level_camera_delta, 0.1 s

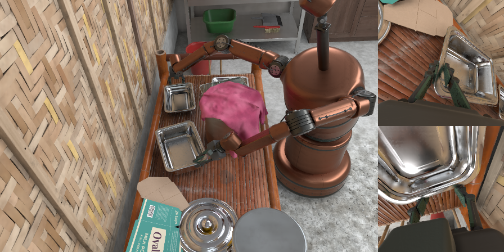R -213 1429 1901, -9 94 32, -100 -8 -5, 79. L -68 1370 1093, -70 71 8, -28 -37 89, 19. Camera 1468, -6 70 71, 100 8 0

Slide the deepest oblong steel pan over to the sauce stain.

R497500455497499498501 L548503495503481486481
